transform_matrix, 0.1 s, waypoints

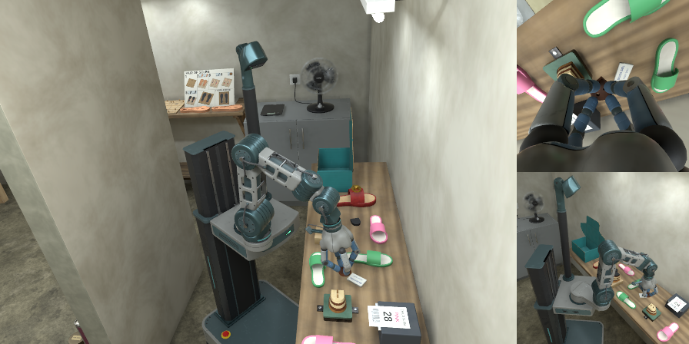R 509 29 117, 18 8 -98, 49 85 16, 21, tips 0 -20 156, 16 0 158, 0 20 156, -26 0 158. Base. Camera 1125 -752 1073, -69 53 -50, 65 75 -11
matrix: -0.850 0.493 0.185 0.509 0.513 0.855 0.080 0.029 -0.118 0.163 -0.979 0.117; gripper: 0.021; thumb: 0.000 -0.020 0.156; index: 0.016 0.000 0.158; middle: 0.000 0.020 0.156; ring: -0.026 0.000 0.158
base: 0.000 0.000 0.000

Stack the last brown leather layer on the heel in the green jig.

matrix: -0.717 0.694 0.064 0.534 0.696 0.718 0.015 -0.019 -0.035 0.055 -0.998 0.117; gripper: 0.006; thumb: 0.000 -0.006 0.149; index: -0.011 0.000 0.140; middle: 0.000 -0.004 0.142; ring: 0.002 0.000 0.143
base: 0.000 0.000 -0.001
